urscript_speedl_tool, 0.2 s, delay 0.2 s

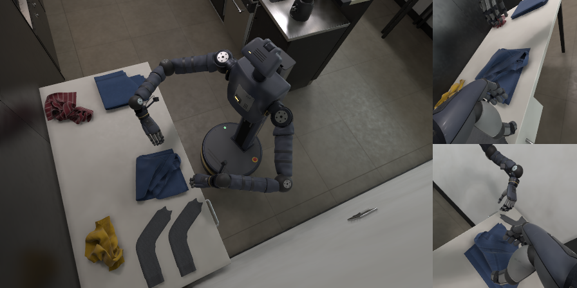R -182 1297 626, 13 98 -17, 61 -21 -76, 69, tips 15 4 125, 21 89 125, 4 89 126, -13 90 122, -28 92 108. L 70 1368 392, 0 100 0, 96 0 -28, 50, tips 15 -14 124, 21 -80 125, 4 -80 125, -13 -80 122, -27 -82 109. Base. Camera 2252, 10 90 42, 99 -11 0

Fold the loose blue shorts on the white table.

speedl(in_tool([0.000, 0.000, 0.000, 0.04, -0.03, 0.13]), a=5) # right
rq_move(72) # right
set_thumb([0.000, 0.000, 0.000]) # right
set_index([0.000, 0.000, 0.000]) # right
set_middle([0.000, 0.000, 0.000]) # right
set_ring([0.000, 0.000, 0.000]) # right
set_little([0.000, 0.000, 0.000]) # right
speedl(in_tool([-0.007, -0.017, 0.001, 0.00, 0.00, 0.00]), a=5) # left
rq_move(122) # left
set_thumb([0.000, 0.000, 0.000]) # left
set_index([0.000, 0.007, 0.000]) # left
set_middle([0.000, 0.000, 0.000]) # left
set_ring([0.000, 0.007, 0.000]) # left
set_little([0.000, 0.000, 0.000]) # left
set_base([0.000, 0.000, 0.00])
